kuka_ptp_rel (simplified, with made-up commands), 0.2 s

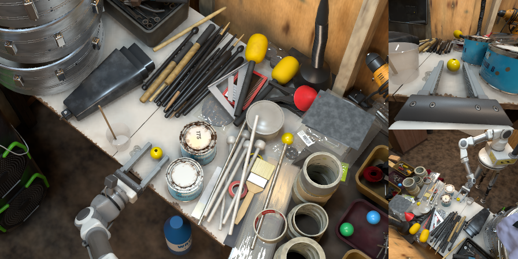R joints 5 103 45 101 -40 -69 131, 474 415 14, 70 71 -6, 71 -70 0, 48. Torso joints 293. Camera 549 -250 1547, 2 43 -90, 100 -9 -2

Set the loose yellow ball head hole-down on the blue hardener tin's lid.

PTP_REL {A1 -0.05, A2 0.07, A3 0.00, A4 -0.07, A5 -0.02, A6 -0.01, A7 0.00}
